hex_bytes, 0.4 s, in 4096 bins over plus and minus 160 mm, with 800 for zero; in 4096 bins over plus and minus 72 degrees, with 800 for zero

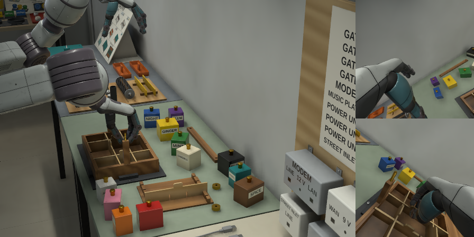R -201 789 1653, 10 99 -1, 93 -9 34, 10, tips 21 43 154, 34 73 154, 9 73 155. L -209 476 1914, 0 100 0, -95 0 -32, 119, tips 22 14 152, 34 -129 154, 9 -130 154. Base. Camera 1708, -1 40 92, 100 2 0

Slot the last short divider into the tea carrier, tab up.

7EA814717800800800E9F800800800800800800800800800800800800800800800000800800800800800800800800800800800800
